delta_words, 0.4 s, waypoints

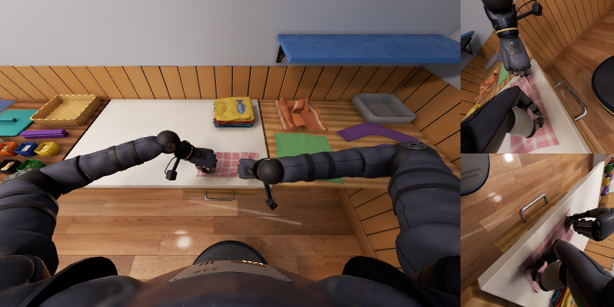R 96 556 329, 39 70 59, -91 41 11, 0, tips 14 41 123, 17 53 124, 6 45 63, -10 43 56, -22 42 51. L -90 557 320, -1 100 10, -100 0 -3, 0, tips 15 -40 123, 17 -53 125, 6 -45 63, -10 -43 56, -22 -42 51. Base. Head 0 53. Camera 1377, 0 80 60, 100 0 0

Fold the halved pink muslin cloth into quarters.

R right 1 down 1 near 5t502509496i502491497m500500500r500500500l501499500 L left 1 near 4 tipaway 0 open 1t502490497i502512495m500501500r500500500l500500500 B500500500
